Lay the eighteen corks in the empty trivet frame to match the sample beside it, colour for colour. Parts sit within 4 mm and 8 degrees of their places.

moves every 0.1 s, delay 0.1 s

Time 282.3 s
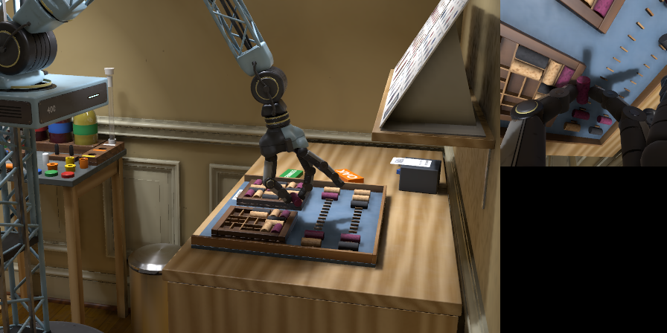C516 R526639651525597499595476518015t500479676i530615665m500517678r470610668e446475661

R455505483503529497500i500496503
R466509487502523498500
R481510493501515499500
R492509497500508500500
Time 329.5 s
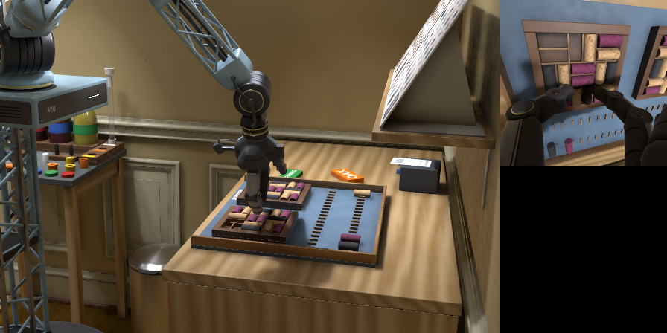C516 R511638637508597523525475594028t500473676i530625657m500525678r470625657e423487612

R558499465493500496500
R558500464493500496500
R557501464493500496500
R555501466493500496500
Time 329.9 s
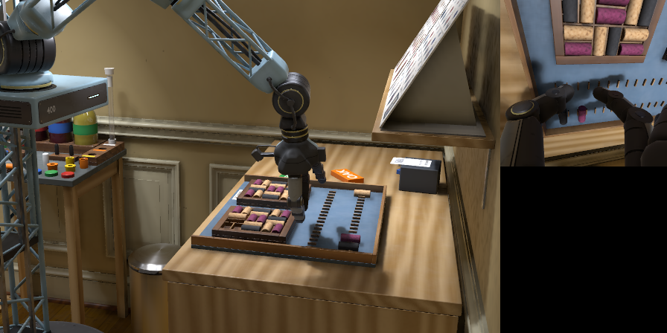C516 R535638622513598515524483596028t500473676i530625657m500525678r470625657e433496614

R552502468493500496500
R542509474494500496500
R530517481495500496500
R516517490
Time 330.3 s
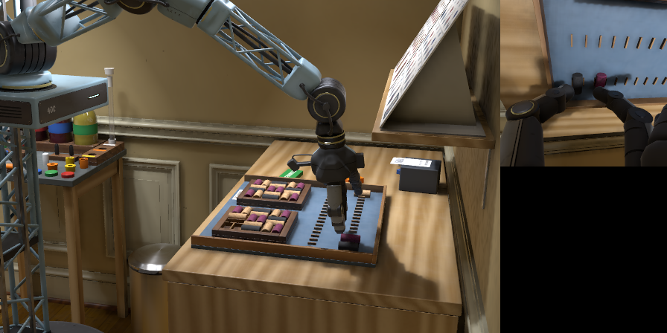C516 R556642610517598507523490597029t500473676i530625657m500525678r470625657e445512617

R506512496
R501506500
R500502500499500499500
R500500500
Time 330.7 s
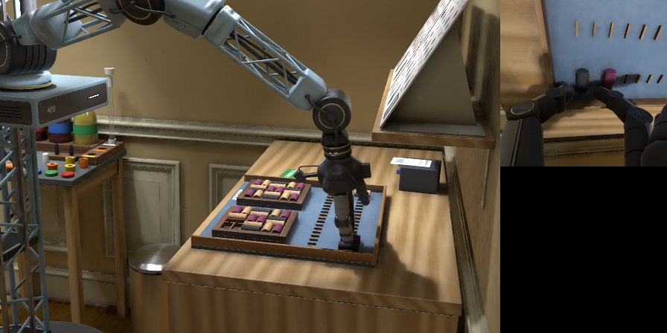C516 R557645609518598505522490597029t500473676i530625657m500525678r470625657e447515618

hold
hold
hold
R499508501
R499515501
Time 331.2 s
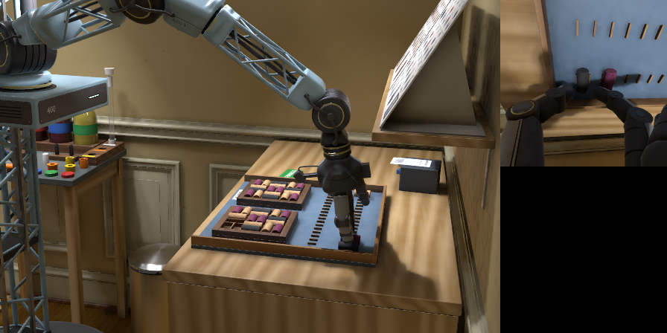C516 R557645609519598505522491597029t500473676i530625657m500525678r470625657e447514618

R499517501
R500511500
R500505500
R500503500t500503500m500499500
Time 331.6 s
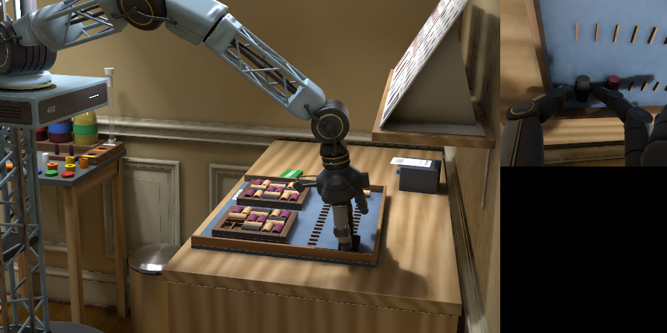C516 R557651609519598505522491597029t500473676i530625657m500525678r470625657e448518618

R500502500t500506500m500495500
hold
R500501500t500506500m500495500
Rm500495500
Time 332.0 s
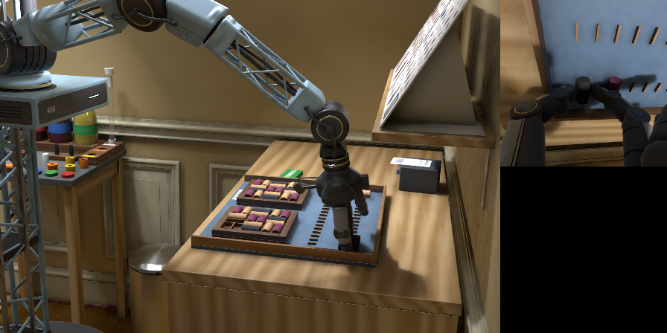C516 R557652609519598505522491597020t500478676i530625657m500521678r470625657e448518618

Rt500502499m500498499
Rt500503499i500495504m500496499r500495504
R500499500500501500500i500493506r500493506
R499490500t500504499i500493506m500495499r500493506
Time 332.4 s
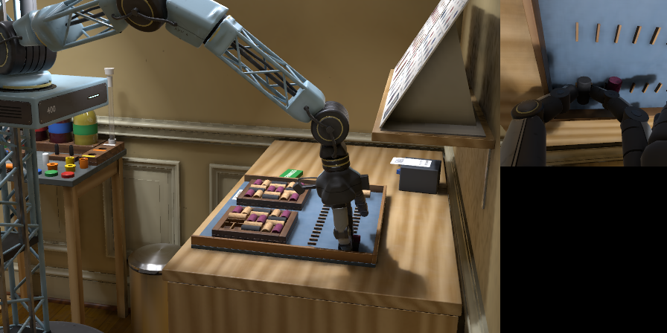C516 R557652609519598505523491597016t500480676i530621660m500519678r470621660e448518618

R496480502i500492506r500493505
R485469507502500501500r500493505e485474495
R472465514503500503500i500495503r500494504e478464494
R457474522504500503500i500496502r500496503
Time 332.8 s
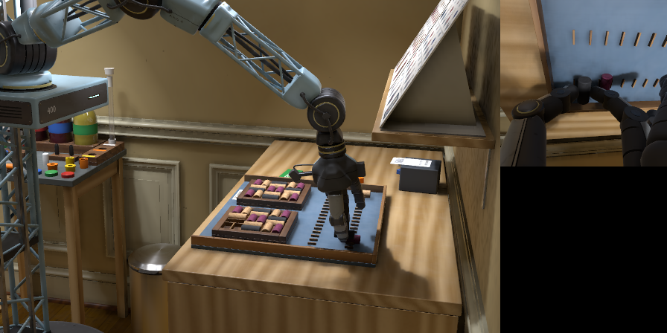C516 R553643611518598506523490597015t500480676i530614666m500519678r470614665e445512617

R445489529504500503500
R439499533504500504500
R438500532504500504500
R438500533505500504500
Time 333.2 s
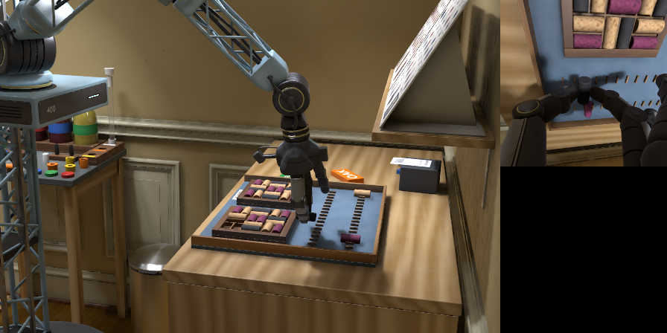C516 R531638622514598510524486596015t500481676i530610667m500519678r470611668e434495616

R438500532505500504500
R441501531505500504500
R445502530504500504500
R454505525504500503500
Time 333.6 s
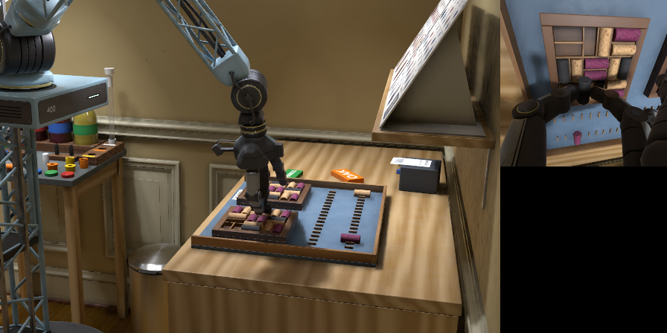C516 R503638636510598516525482595015t500481676i530610667m500519678r470611668e422480617

R465508519503500503500
R479510511
R491509504502500501500
hold
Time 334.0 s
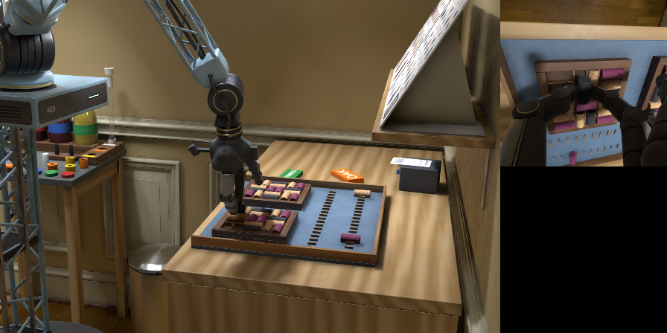C516 R493641642508598519526480594015t500481676i530610667m500519678r470611668e420478617

hold
R500500501
hold
hold
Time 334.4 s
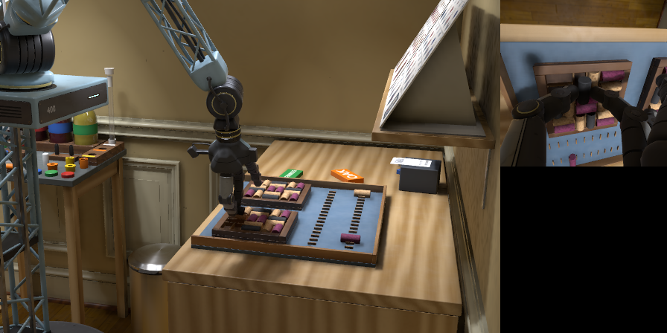C516 R492642642508598520526479594015t500481676i530610667m500519678r470611668e420480615

hold
R501506500500499501500
R502511499500498502500
R501511499
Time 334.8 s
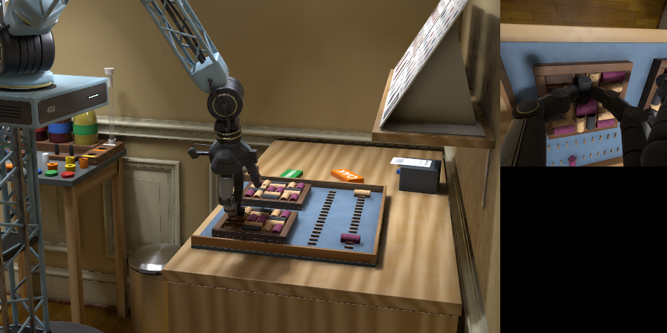C516 R493645642506598520525479595015t500481676i530610667m500519678r470611668e422482615

R501507499t500502499m500496498
R501503500t500501500m500499500
Rt500499500m500501500
R502500499
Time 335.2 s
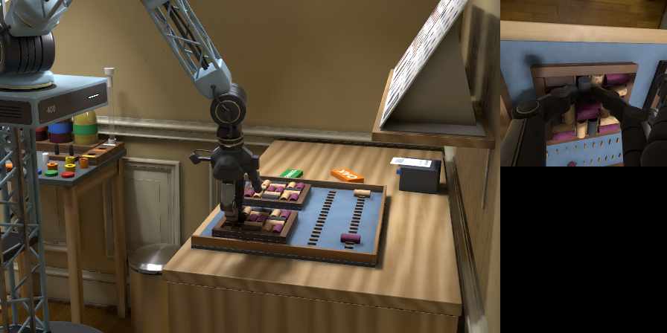C516 R493647641505598520525479595016t500480676i530610667m500520678r470611668e423483615

Rt500499500m500501500
R500500500t500498500m500501500
Rt500497500m500503500
hold
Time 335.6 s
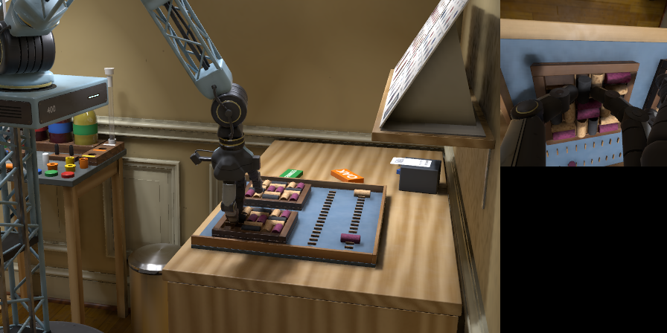C516 R493647641505598520525479595018t500479676i530610667m500521678r470611668e423484614

Rm500503500
hold
hold
R501493501t500498500m500501500
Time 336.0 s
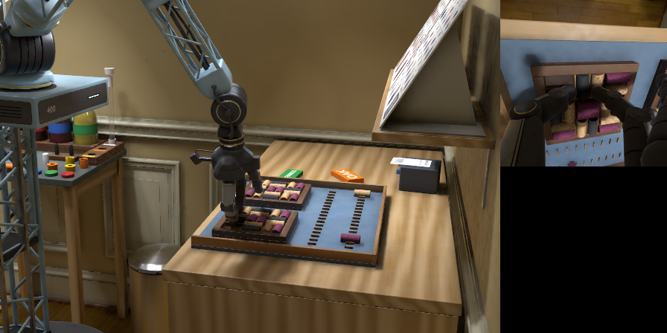C516 R493647641505598520525479595023t500477676i530610667m500523678r470611668e423484615

R504486503t500495500i500506496m500502500r500506496
R514480511499500499500t500496500i500509494m500501500r500510493
R527480520498500498500i500509494r500511492
R541487531498500498500i500508494r500508494
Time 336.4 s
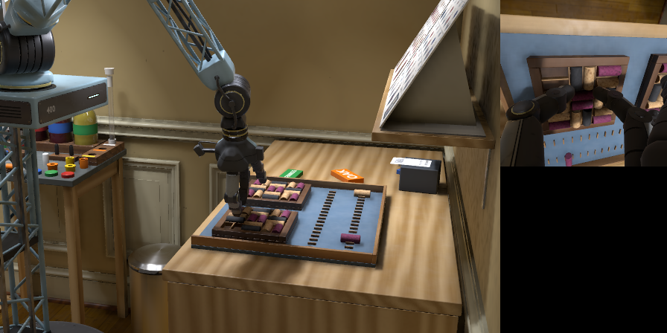C516 R497641644507598519524480595028t500473676i530617663m500525678r470618663e422481617

R550495537497500498500i500506495r500505496
R555500540497500498500
R556499542497500497500i500503498r500502498
R556499542497500497500
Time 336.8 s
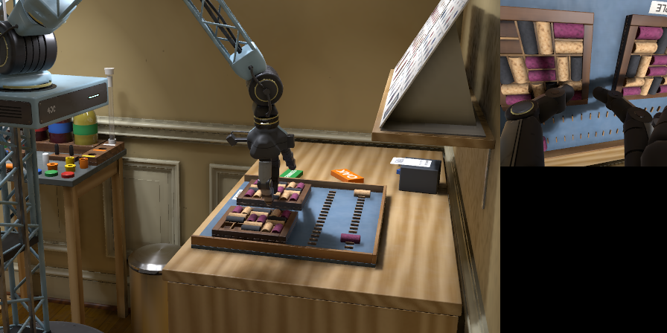C516 R518638660509598516524483596029t500473676i530623658m500525678r470624658e435482629

R557499542497500497500
R557500542497500497500
R556500542497500497500
R556499542497500497500
